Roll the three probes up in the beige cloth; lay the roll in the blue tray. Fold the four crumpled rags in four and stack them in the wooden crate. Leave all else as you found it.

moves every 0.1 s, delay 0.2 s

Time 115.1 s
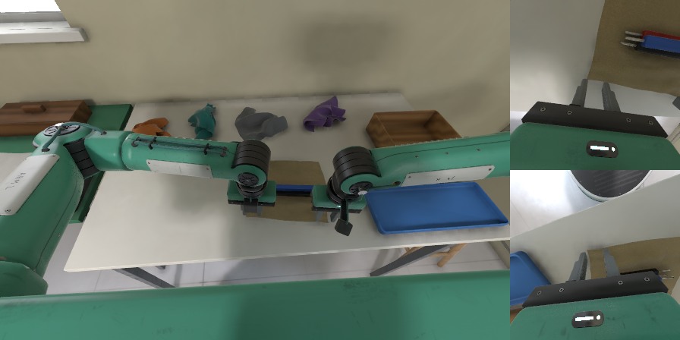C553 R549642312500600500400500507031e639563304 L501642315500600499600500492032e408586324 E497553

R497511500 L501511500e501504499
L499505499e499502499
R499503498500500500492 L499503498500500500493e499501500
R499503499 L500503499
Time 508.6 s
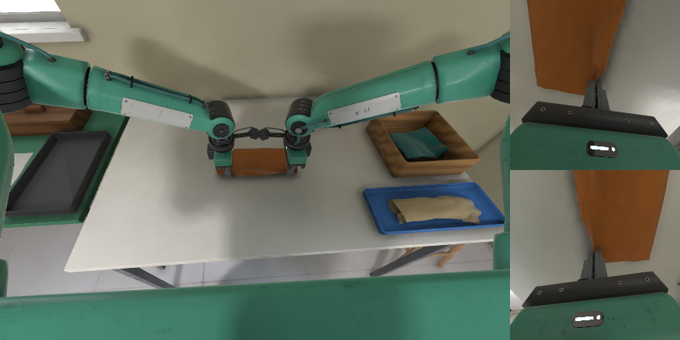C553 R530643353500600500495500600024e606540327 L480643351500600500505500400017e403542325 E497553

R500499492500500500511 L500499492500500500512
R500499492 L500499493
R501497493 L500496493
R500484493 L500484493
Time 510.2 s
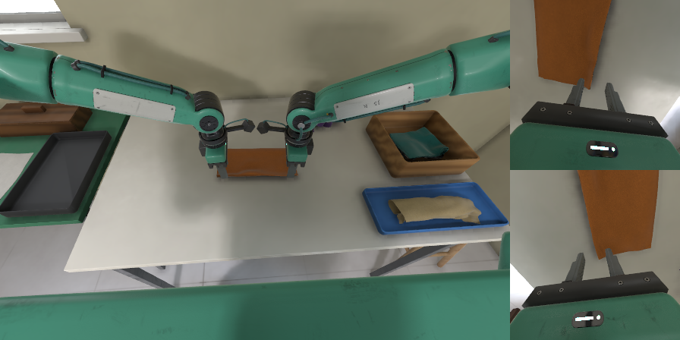C553 R528634350500600500511500599042e606535325 L478633348511599501505500400041e392538319 E497553

R492496505500517501500e489498504 L492488504500500488500
R492496505500516500500 L492488505500500488500
R492496505500516500504 L492488504501500489500
R492496505500516500500 L492488504501500489500
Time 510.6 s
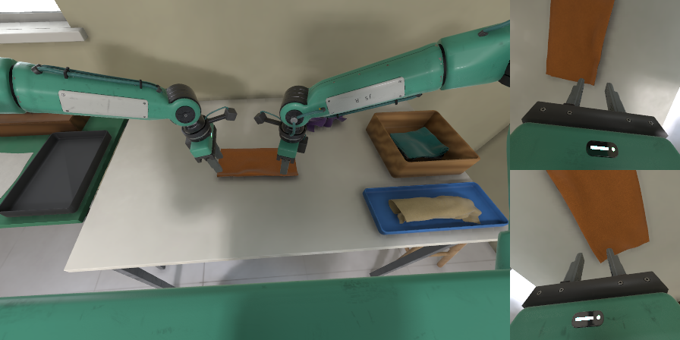C553 R525632353500600500535500594044e603534327 L475628350528596501505500400041e380541312 E497553

R492496505500516500500 L492488504501500488500
R491497505500516500500 L492487505501500488500
R491498505500517500500 L492487504501500488500e483511485
R491500505500518500500 L492487504501500488500
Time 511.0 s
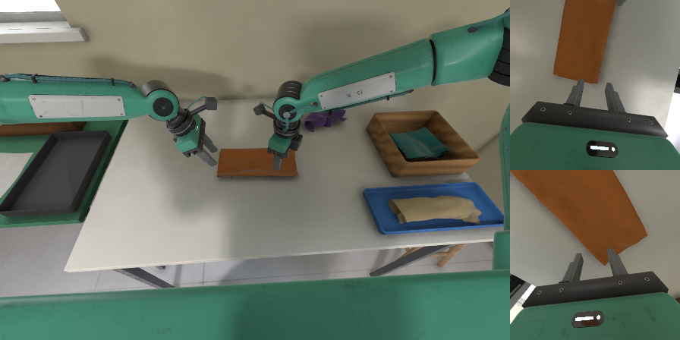C553 R521631356500600500556500583048e599533328 L472623352544590502505500400041e370546305 E497553

R490501505500518500503 L492487504501500488500
R489503506500519500500e483500506 L491487504501500489500
R488503506500519500500e482500506 L491487504501500489500
R488503506501519500500 L492487504501500488500
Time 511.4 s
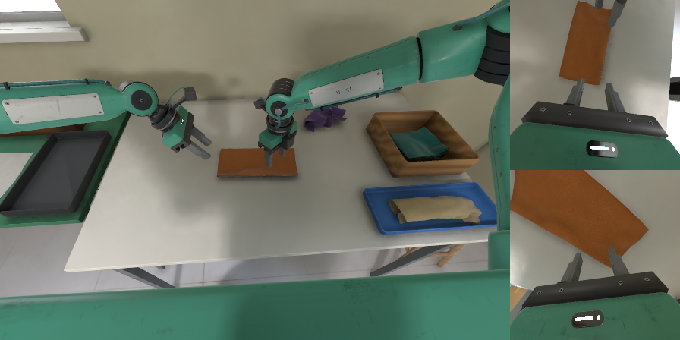C553 R517632358500600499576500565051e594533330 L468617354559581503505500400041e363551297 E497553

R489504505500519500500 L493487504501500488500
R489504506500519500500 L492486504501500488500
R489504506500519500503 L492486504500500488500
R489503506500519500500 L492487504500500489500
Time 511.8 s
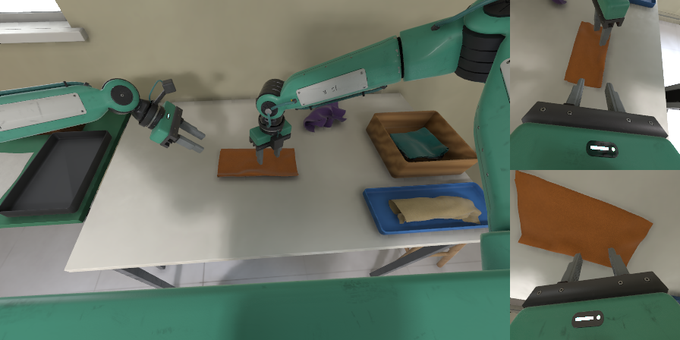C553 R511634362500600500593500538051e588534332 L464612357573568504505500400041e357557291 E497553

R488503505500519500500 L492487504501500489500
R488504506501519500500 L496491502501500493500
R490504505501518500500 L499496500
R495501503500511500500
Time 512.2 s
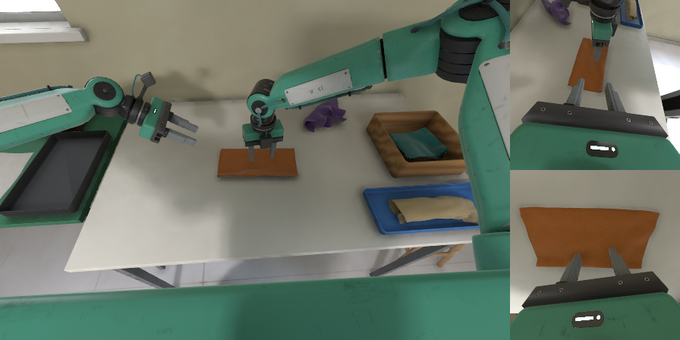C553 R507636364500600500599500513054e582535334 L461608358581558504505500400041e355562286 E497553

R499500501
hold
hold
hold
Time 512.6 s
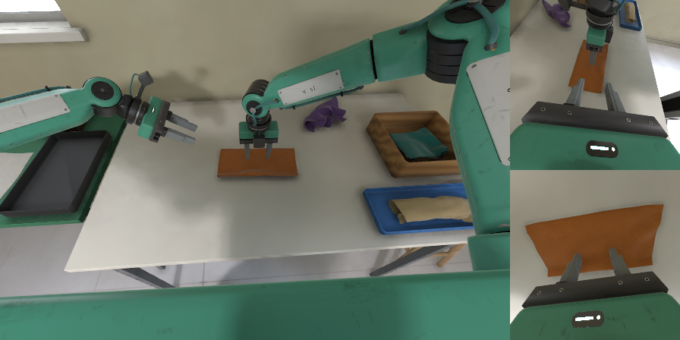C553 R505636365500600500600500504054e580536334 L461608358581558504505500400041e355562287 E497553

hold
R502499499 L502499499
hold
L502499499
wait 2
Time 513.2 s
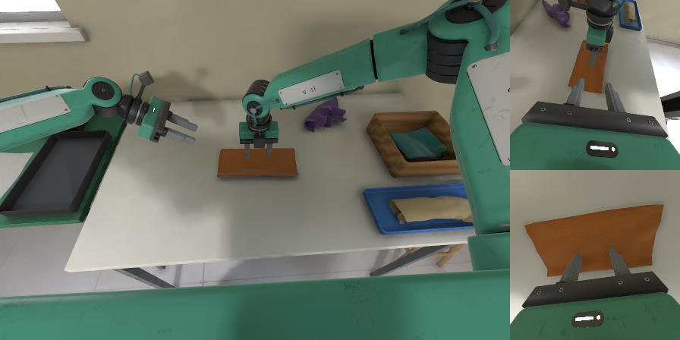C553 R505636365500600500600500504054e580536334 L462608358581558504505500400041e355562287 E497553

R501506499500501500500
R500513498500502500500
R500517498500502500500
R500516499500502500500
R500514499
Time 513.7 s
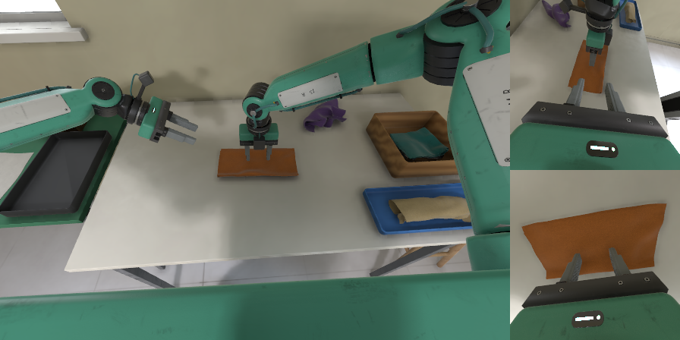C553 R505640365500600500600500502054e579538335 L462608358581558504505500400041e355562287 E497553

R500512499
hold
R501504499501500500493
L501500500
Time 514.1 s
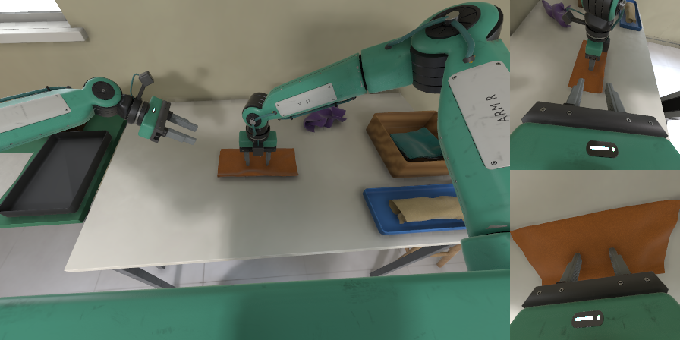C553 R505645365500600500600500501054e578541336 L462608358581558504505500400041e355562287 E497553

hold
hold
R502504499499500500494
hold
